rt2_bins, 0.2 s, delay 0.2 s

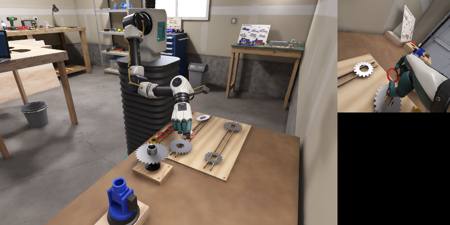R 522 -511 871, 24 -17 -95, 40 -88 26, 24, tips 16 20 107, 16 73 108, 6 44 67, -10 42 59, -22 40 54. Base. Camera 786 -1106 1300, -46 77 -44, 86 51 0

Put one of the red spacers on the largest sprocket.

0 114 100 138 127 136 124 232 128 128 128 128 128 128 128 128 128 128 128 128 128 128 128 128 128 128
